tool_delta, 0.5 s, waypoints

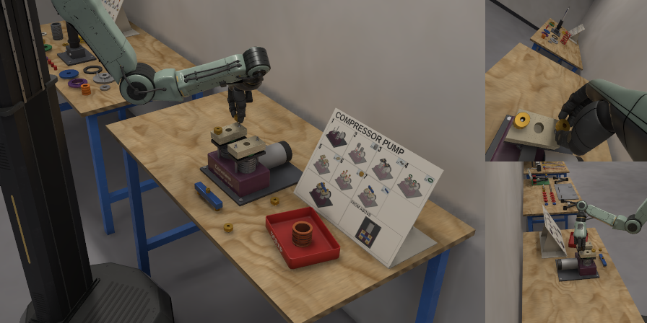R -17 893 1680, 0 100 0, -27 0 96, 18, tips 20 38 148, 31 76 149, 8 74 149, -13 52 67. Base. Camera 1103, 0 54 84, 100 1 0

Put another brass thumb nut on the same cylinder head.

R500500503500500499485t500516495i499491497m500493497r500500500 B500500500
